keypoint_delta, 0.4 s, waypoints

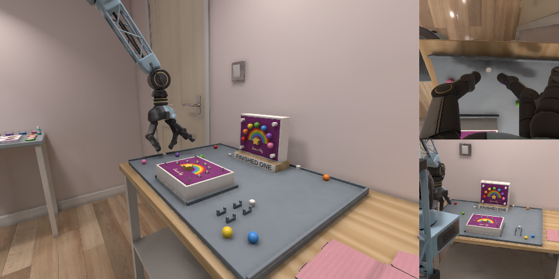R -200 213 846, 3 100 1, 81 -3 58, 35, tips 0 -30 176, 30 125 157, 0 28 178, -30 125 157. Camera 280, 0 22 98, 100 1 0

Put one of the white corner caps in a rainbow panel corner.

R497506505504500503497500498t500500500i500500500m500500500r500500501
